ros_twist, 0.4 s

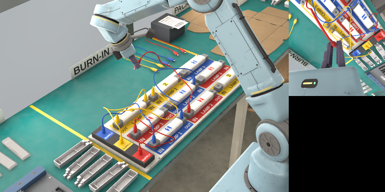R 583 -30 1021, -25 -35 -91, -82 57 1, 10. Base. Camera -180 797 1750, 53 -59 -61, -77 -64 -4

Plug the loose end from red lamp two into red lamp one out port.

twist: {linear: {x: -0.073, y: -0.024, z: -0.096}, angular: {x: -0.55, y: 0.32, z: 0.28}}
gripper: {position: 0.000}
cmd_vel: {linear: {x: 0.000, y: 0.000}, angular: {z: 0.000}}
